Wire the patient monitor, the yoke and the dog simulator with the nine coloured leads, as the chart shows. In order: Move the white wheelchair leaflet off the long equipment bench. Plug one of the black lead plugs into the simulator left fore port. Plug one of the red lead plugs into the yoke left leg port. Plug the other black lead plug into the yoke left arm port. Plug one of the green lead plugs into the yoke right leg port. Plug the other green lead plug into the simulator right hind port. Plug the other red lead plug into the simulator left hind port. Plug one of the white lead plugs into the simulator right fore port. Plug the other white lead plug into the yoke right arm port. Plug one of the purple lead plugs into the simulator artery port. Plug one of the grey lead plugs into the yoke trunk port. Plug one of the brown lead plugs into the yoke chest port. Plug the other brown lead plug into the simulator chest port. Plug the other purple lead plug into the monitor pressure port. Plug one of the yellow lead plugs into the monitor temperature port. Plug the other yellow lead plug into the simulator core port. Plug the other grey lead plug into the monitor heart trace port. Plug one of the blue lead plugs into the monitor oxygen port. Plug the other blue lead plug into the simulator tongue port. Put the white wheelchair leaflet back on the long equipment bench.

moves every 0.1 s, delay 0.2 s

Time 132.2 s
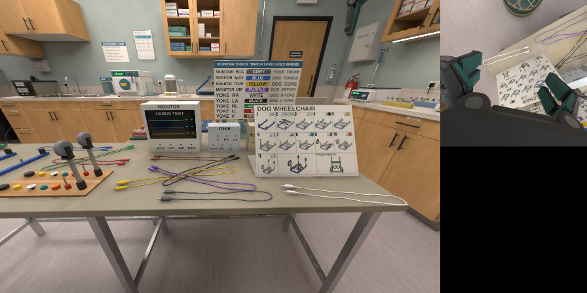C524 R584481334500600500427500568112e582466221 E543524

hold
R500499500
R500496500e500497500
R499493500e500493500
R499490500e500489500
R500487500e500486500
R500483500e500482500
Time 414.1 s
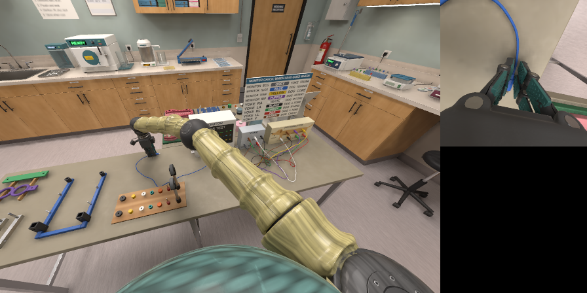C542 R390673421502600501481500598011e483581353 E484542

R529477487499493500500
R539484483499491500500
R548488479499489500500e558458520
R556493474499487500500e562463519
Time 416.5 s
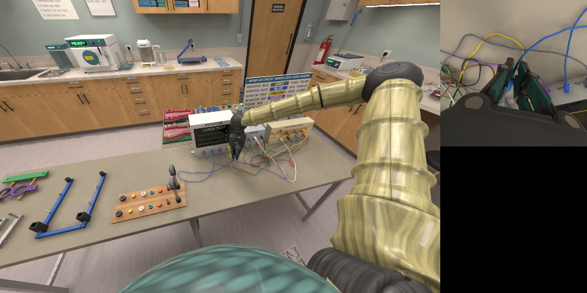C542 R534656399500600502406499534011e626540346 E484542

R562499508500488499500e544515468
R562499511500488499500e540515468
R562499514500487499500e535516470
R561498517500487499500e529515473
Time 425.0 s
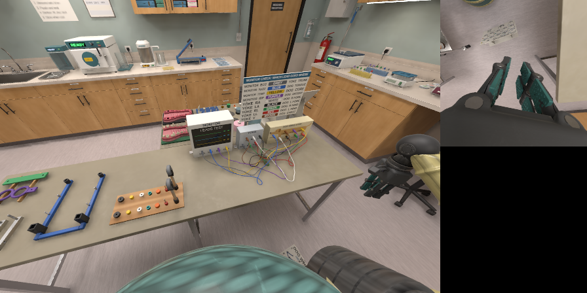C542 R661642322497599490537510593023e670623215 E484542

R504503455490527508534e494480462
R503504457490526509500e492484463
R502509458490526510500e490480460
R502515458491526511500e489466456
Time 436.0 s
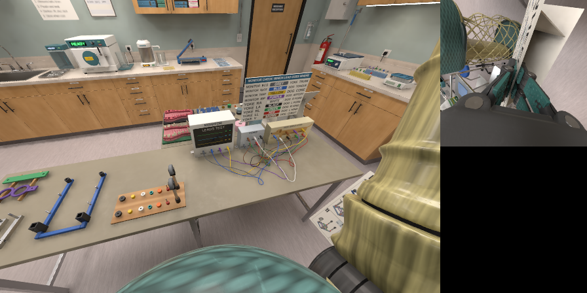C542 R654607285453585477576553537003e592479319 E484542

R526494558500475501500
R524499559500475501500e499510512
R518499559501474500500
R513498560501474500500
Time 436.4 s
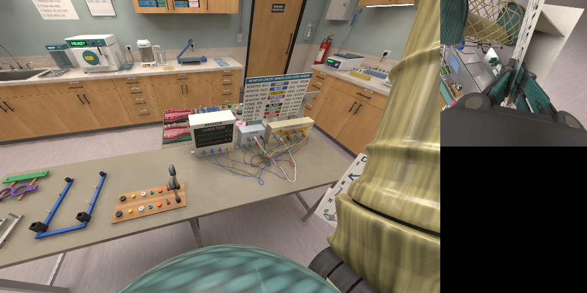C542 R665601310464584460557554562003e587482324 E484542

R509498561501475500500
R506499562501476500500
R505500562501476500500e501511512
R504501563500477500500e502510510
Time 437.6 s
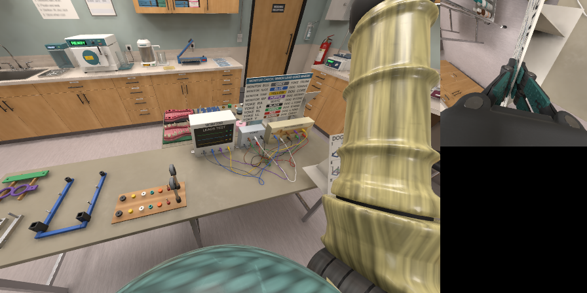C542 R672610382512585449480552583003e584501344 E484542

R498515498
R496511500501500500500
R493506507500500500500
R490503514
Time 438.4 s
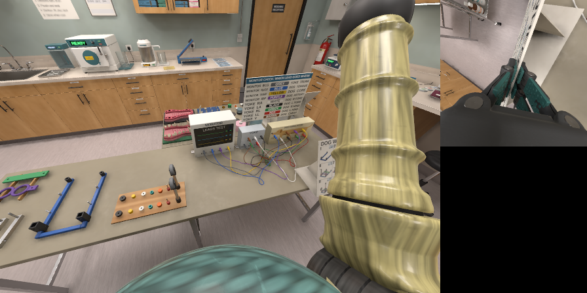C542 R667620390511586451479550584003e584507349 E484542

R485499523
R485500523
R486499524
R486500524
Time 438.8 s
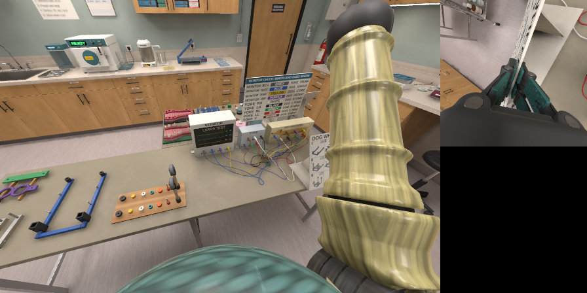C542 R661620400512586450479551583003e582512353 E484542

R486500523
R486500523501501498500
R485501524
R485501524
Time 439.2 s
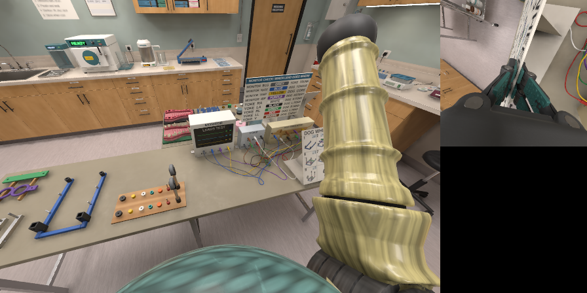C542 R656620411512585449478552583003e580518357 E484542

R486501524
R486501524
R486501524
R487502522
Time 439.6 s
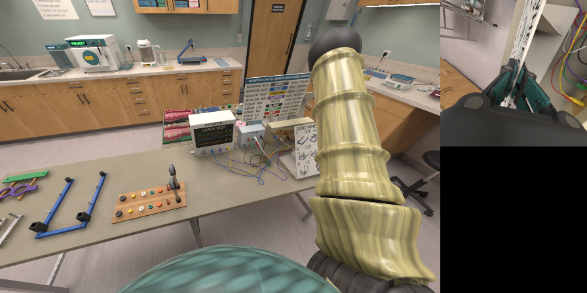C542 R650620421512585449478553582003e578524360 E484542

R490501517
R493502514502501499500
R494502513
R493502513
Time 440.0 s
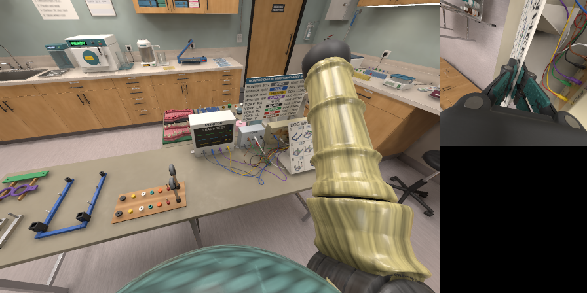C542 R646620429512585448478553582003e578530363 E484542

R493502514
R494502513
R494502513
R495502511
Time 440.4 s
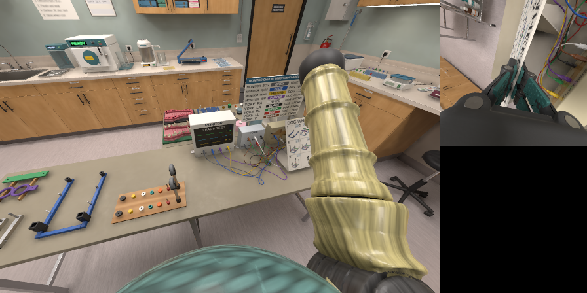C542 R643620434512585448478553582003e578535365 E484542

R497502506
hold
hold
hold
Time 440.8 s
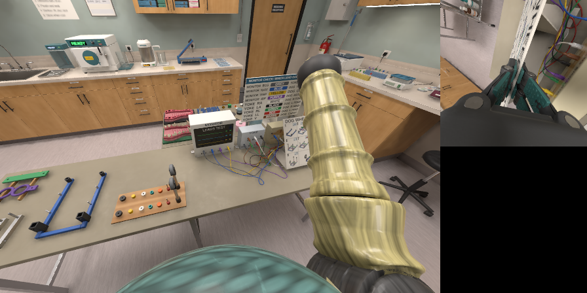C542 R642620437512585448478553582003e578537366 E484542

R500501499
R500501496503501499500
R500500493
R501499492
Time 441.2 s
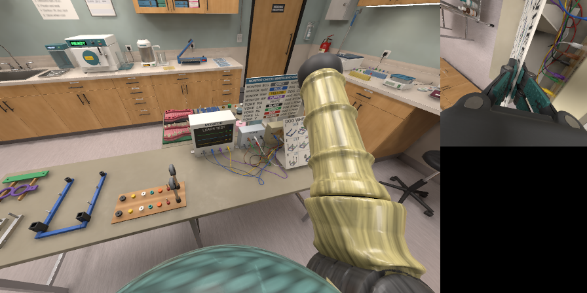C542 R642620436512585449478552583003e578535365 E484542

R501499493502501499500
R501499495
hold
R500498498
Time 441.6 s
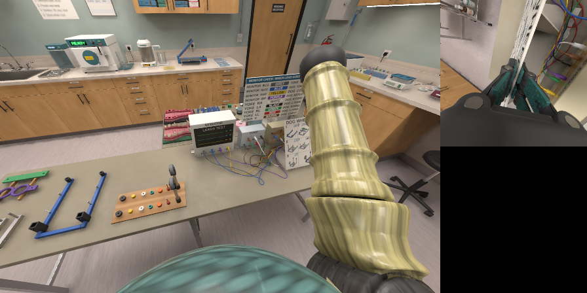C542 R642620433512587451479550584003e577531363 E484542

R500498499
hold
hold
R500499500500500499540
R498499500500500499540
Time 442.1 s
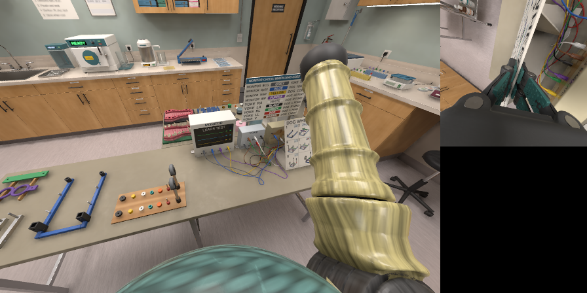C542 R643620433512587452479550584003e577530363 E484542

R498499500500500500540
R499499500500500500534
R500499499
hold
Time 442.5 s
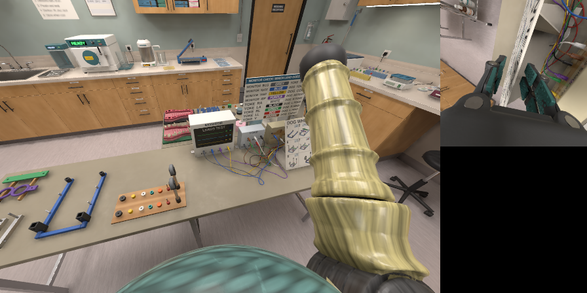C542 R643620433512587451479550584046e577531363 E484542

hold
hold
R499499500500500500510
R499494502
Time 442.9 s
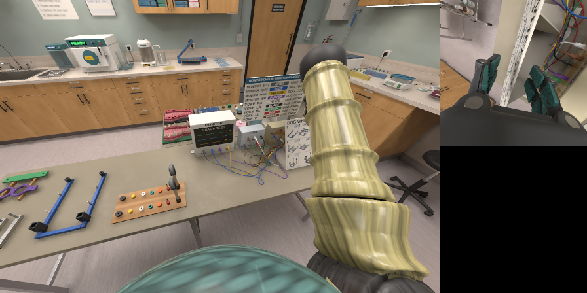C542 R643620433512587451479550584060e577530363 E484542

R498488505
R497482509
R496478512
R495474514
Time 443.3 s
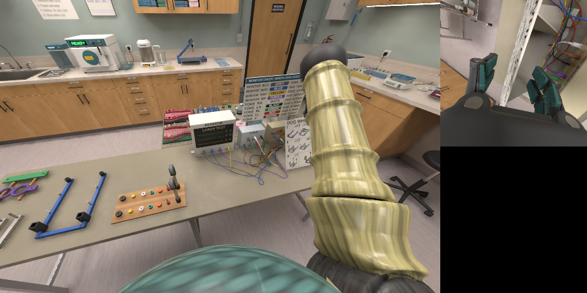C542 R642615436512587451479550584070e577531363 E484542

R495472515
R495469516
R495467516
R496471515
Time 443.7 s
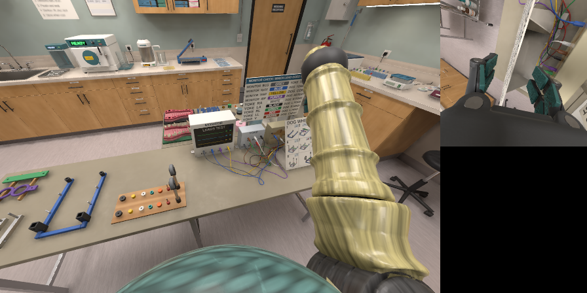C542 R640603443512587451479550584070e580534364 E484542

R497478511
R498489505
hold
hold
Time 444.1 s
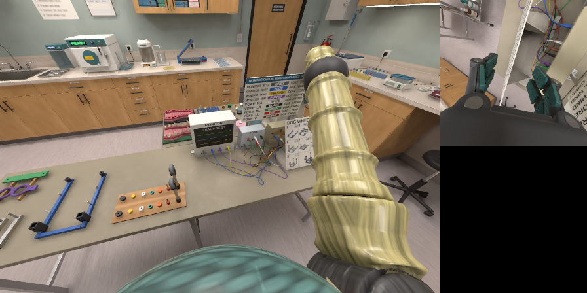C542 R639594448512587452479550584070e584539365 E484542

hold
hold
hold
hold
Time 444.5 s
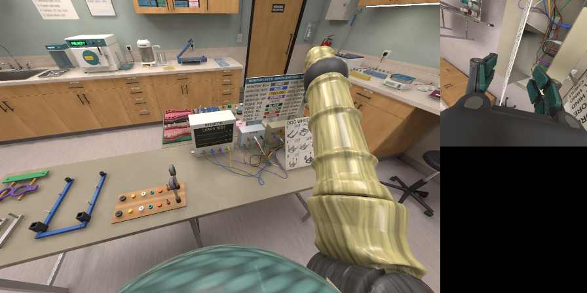C542 R639594448512587451479550584070e584539365 E484542

hold
hold
hold
hold
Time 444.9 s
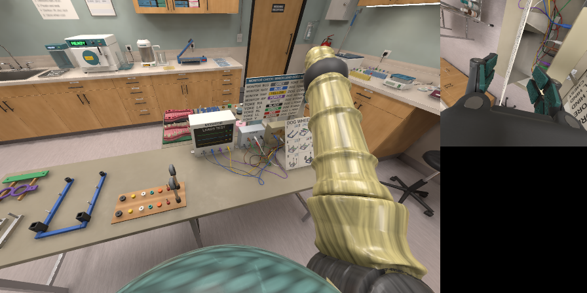C542 R639594448512587451479550584070e584539365 E484542

hold
hold
hold
hold
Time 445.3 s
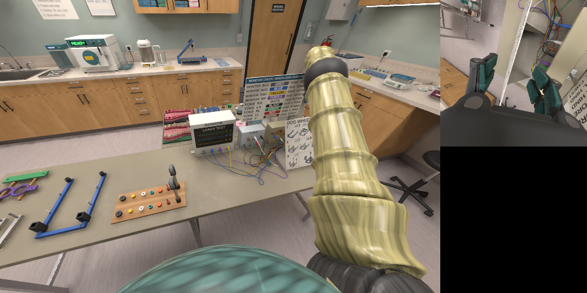C542 R639594448512587451479550584070e584539365 E484542

done
